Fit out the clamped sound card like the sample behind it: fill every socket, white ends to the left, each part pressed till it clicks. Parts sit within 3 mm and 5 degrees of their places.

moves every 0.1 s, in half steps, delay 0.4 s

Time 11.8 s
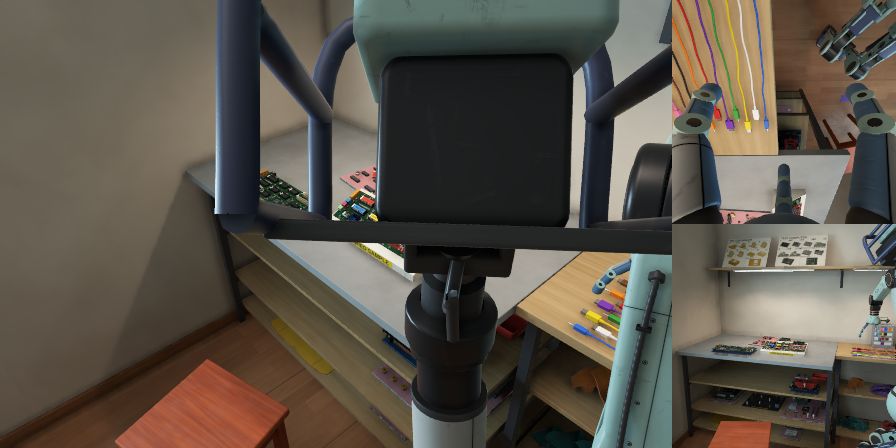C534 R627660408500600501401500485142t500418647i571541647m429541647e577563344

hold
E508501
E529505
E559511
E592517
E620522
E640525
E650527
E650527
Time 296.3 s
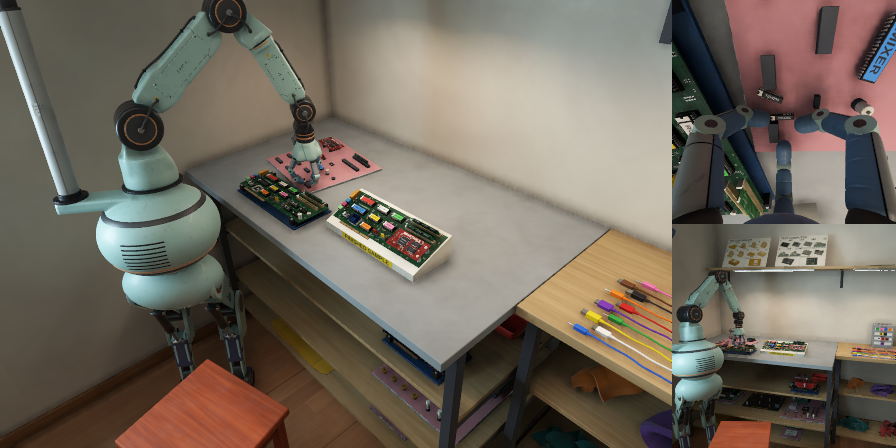C534 R468697610500600500600500498030t500474639i518511632m481511633e423561599

R499460502500484500500
R499478504500468500500
R500490507500444500500
R498498509502424501500
R498500509502414501500
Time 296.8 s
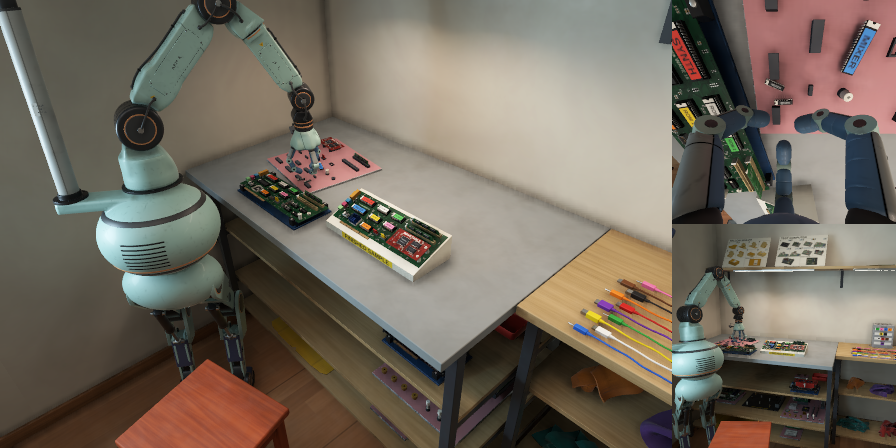C534 R468687610500600500600500501030t500474639i518511632m481511633e418555596

R500500510500406500500
R500500510500406500500
R500500510500404500500
R500500510500402500500
R497500510500404500500
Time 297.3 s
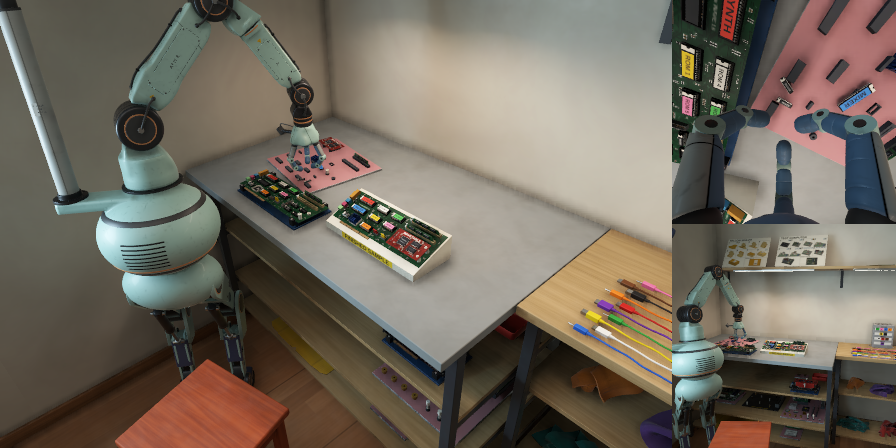C534 R467684612500600501580500560030t500474639i518511632m481511633e416553596

R497502510500404500500
R500500510500410500500
R500500510500420500500
R498500506500436500500
R499500504500460500500
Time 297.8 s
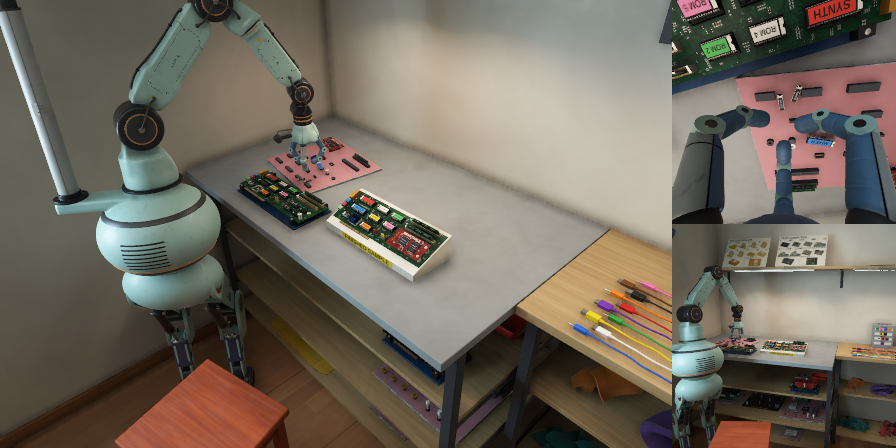C534 R467685615500600500501500600030t500474639i518511632m481511633e415554598

R500500503500482500500
R500500500500494500500
R500500500500498500500
hold
hold
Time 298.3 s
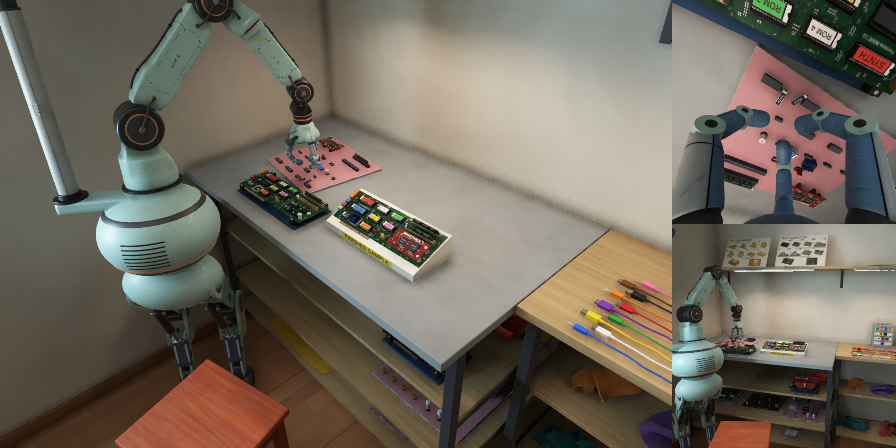C534 R467685617500600500446500584030t500474639i518511632m481511633e415554599

R499512494t500510492i498499499m502499499
R497524490500502500500t500514490i493496496m508496496
R496532489500504500500t500507494i498498499m503499499
R494538488t500507496i493496496m508496496
R496542489500502500500t500497502i502501502m498501502
R498538493500502500500t500501499i496498498m504497498
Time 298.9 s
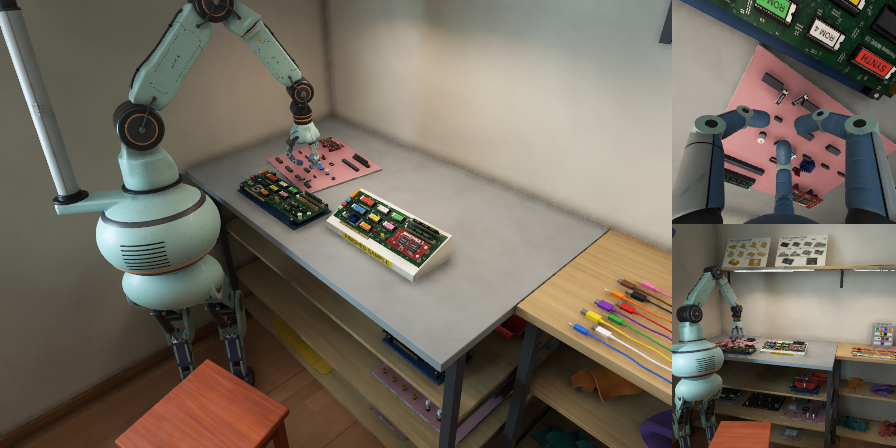C534 R467686617500600500444500583028t500476637i518511632m481511632e416555599

R500530497t500496502i503502503m497501503
R500520500i502501502
R500512500
R500506500
hold
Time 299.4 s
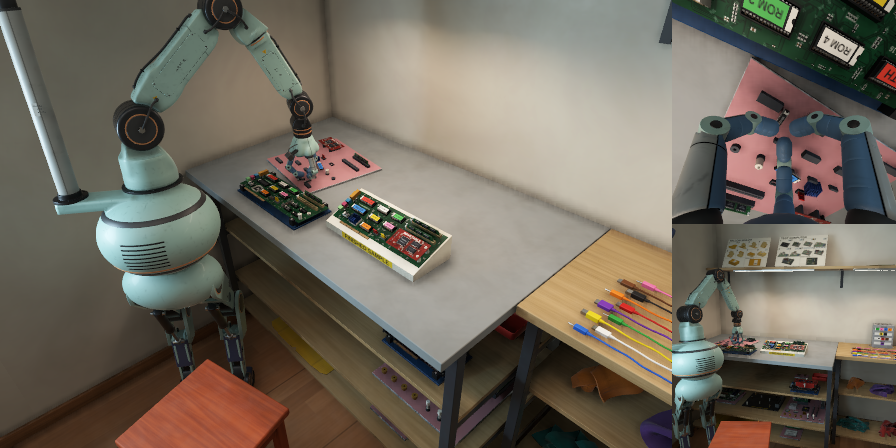C534 R466696614500600500446500584014t500485631i513508630m487508630e421560600

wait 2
Rt500505500i496498500m504498500
hold
Rt500505500i496498500m505498500
Rt500504500i496498500m505497500
Rt500499500i496497500m500500499
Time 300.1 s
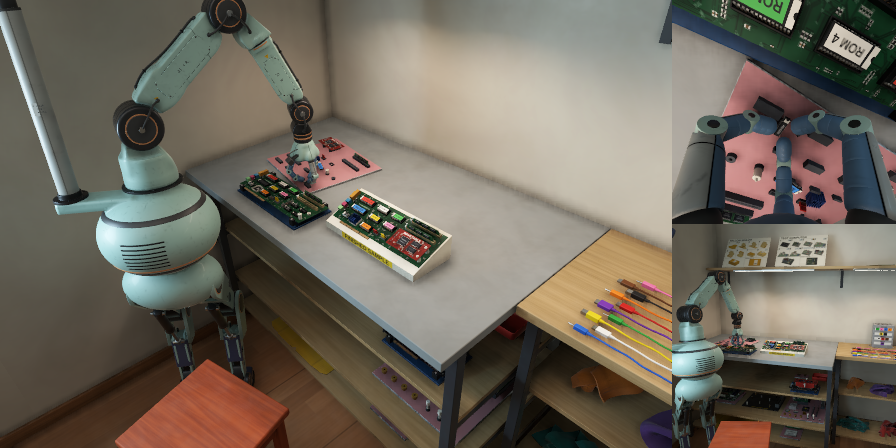C534 R466699614500600500447500585018t500483632i515508632m485508633e422562601

R500502500i496497500m499500499
Ri498498499
Rt500503499i499498498m503497499
hold
hold
